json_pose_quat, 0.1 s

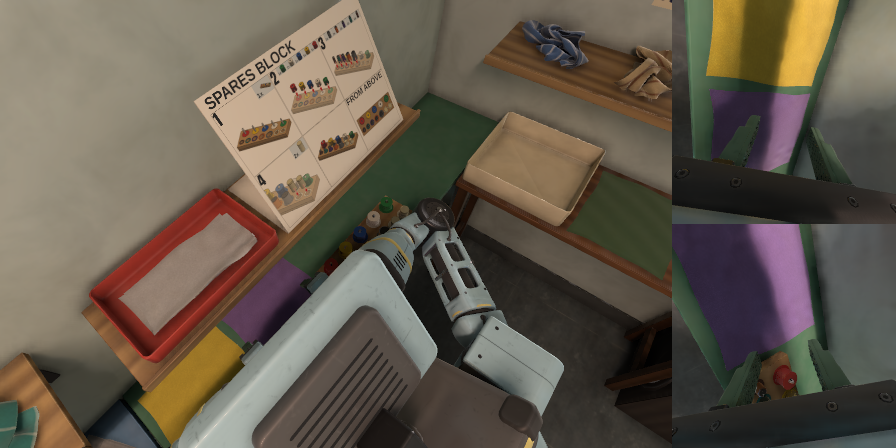R 483 -157 142, 62 -2 -78, 78 -1 62, 56. L 481 36 143, 63 -1 -78, 78 0 63, 56. Base. Camera 195 27 969, 38 -38 -84, -76 -64 -6
{"right": {"position": [0.483, -0.157, 0.142], "rotation": [0.238, 0.673, 0.663, 0.229], "gripper": 0.056}, "left": {"position": [0.481, 0.036, 0.143], "rotation": [0.237, 0.669, 0.664, 0.233], "gripper": 0.056}, "base": [0.000, 0.000, 0.000]}

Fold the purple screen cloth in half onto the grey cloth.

{"right": {"position": [0.503, -0.172, 0.112], "rotation": [0.232, 0.676, 0.663, 0.224], "gripper": 0.058}, "left": {"position": [0.502, 0.022, 0.114], "rotation": [0.234, 0.674, 0.664, 0.225], "gripper": 0.057}}
